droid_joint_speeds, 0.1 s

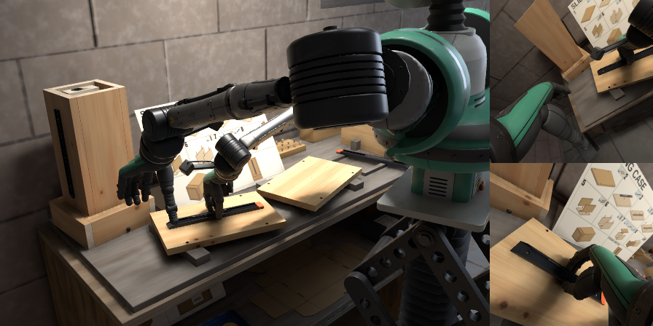R joints 72 -14 -98 61 -140 93 -67, 468 140 893, 0 -1 -100, 84 -54 1, 23, tips 15 27 124, 23 64 125, 6 65 125, -10 43 56, -22 42 51. L joints 35 111 -47 121 98 -34 2, 395 399 1039, -1 -1 -100, -97 26 1, 96, tips 15 12 123, 21 -106 124, 4 -106 125, -13 -107 122, -28 -104 102. Torso joints 340. Base. Camera -207 944 1454, 54 -75 -38, -82 -58 -3

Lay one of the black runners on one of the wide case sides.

[0.00, -0.01, 0.00, -0.02, 0.00, -0.01, 0.00, 0.91, -0.003, -0.042, 0.010, 0.004, 0.023, 0.008, 0.001, 0.019, 0.009, 0.000, 0.000, 0.000, 0.000, 0.000, 0.000, 0.00, 0.00, 0.00, 0.00, 0.00, 0.00, 0.00, 0.00, 0.000, 0.000, 0.000, 0.000, 0.000, 0.000, 0.000, 0.000, 0.000, 0.000, 0.000, 0.000, 0.000, 0.000, 0.000, 0.000, 0.000, 0.000, 0.00]
